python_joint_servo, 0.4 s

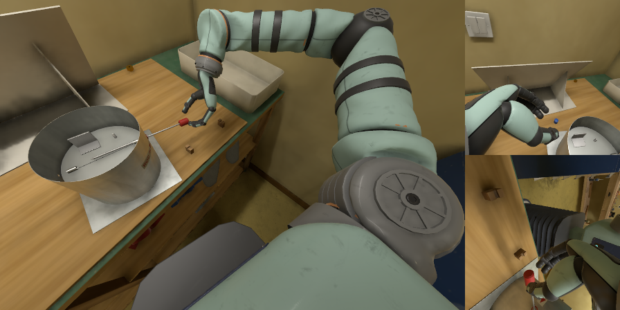R joints 101 71 -87 99 -62 92 -18, 464 -135 118, 16 74 -65, -94 -10 -34, 26, tips 12 21 105, 18 59 105, 4 60 105. L joints 120 111 -84 129 121 -58 103, 455 233 284, 11 -74 -66, -93 -31 20, 27, tips 12 -20 105, 17 -59 105, 3 -59 105. Torso joints 183. Base. Head -32 49. Camera 161 -41 434, 39 -35 -85, -52 -84 11
right.servo_j([1.759, 1.237, -1.522, 1.723, -1.074, 1.600, -0.315])
right.gripper.move(0.026)
right.move_thumb(0.012, 0.021, 0.105)
right.move_index(0.018, 0.059, 0.105)
right.move_middle(0.004, 0.060, 0.105)
left.servo_j([2.097, 1.934, -1.470, 2.250, 2.114, -1.018, 1.802])
left.gripper.move(0.027)
left.move_thumb(0.012, -0.020, 0.105)
left.move_index(0.017, -0.059, 0.105)
left.move_middle(0.003, -0.059, 0.105)
torso.move(0.183)
base.move(0.000, 0.000, 0.000)
head.move(-0.566, 0.855)

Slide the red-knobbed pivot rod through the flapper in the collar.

right.servo_j([1.719, 1.199, -1.515, 1.704, -1.056, 1.561, -0.332])
right.gripper.move(0.021)
right.move_thumb(0.013, 0.025, 0.104)
right.move_index(0.018, 0.056, 0.105)
right.move_middle(0.004, 0.056, 0.105)
left.gripper.move(0.026)
left.move_index(0.017, -0.060, 0.105)
head.move(-0.565, 0.855)
